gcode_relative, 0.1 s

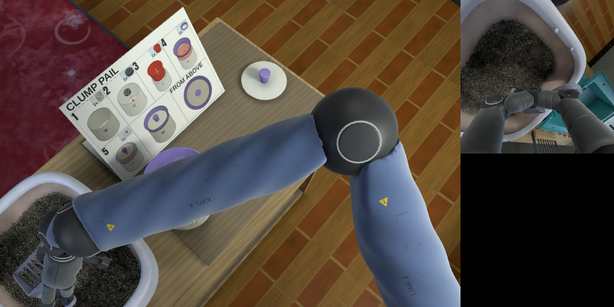R 765 171 200, 0 37 -93, -68 69 27, 0, tips 0 -4 165, 15 -26 117, -15 31 178. Base. Camera 444 -28 1173, 30 -26 -92, -65 -76 0

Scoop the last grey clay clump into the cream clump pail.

G91 G1 X-1.4 Y2.9 Z7.0 A-1.0 B3.8 C0.2 S0.0
